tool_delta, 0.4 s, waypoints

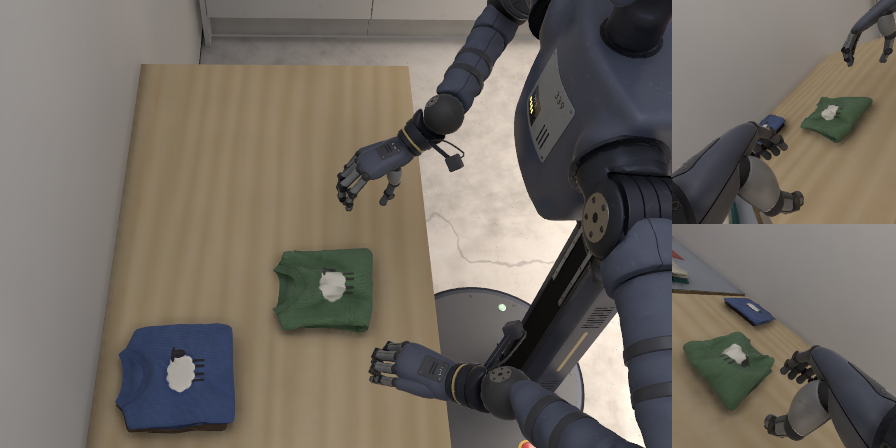R 109 1205 827, -20 96 -21, -92 -26 -30, 60, tips 15 9 124, 21 84 125, 4 85 125, -13 85 122, -28 87 109. L 161 1175 474, -19 96 19, 87 26 -42, 60, tips 15 -9 124, 21 -84 125, 4 -84 125, -13 -84 121, -27 -87 109. Base. Camera 1327, 4 84 54, 100 -4 0

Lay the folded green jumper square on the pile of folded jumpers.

R501501501500500499500t500500500i500500500m500500500r500500500l500501500 L515480507499502508499t500500500i500500500m500500500r500500500 B507500541
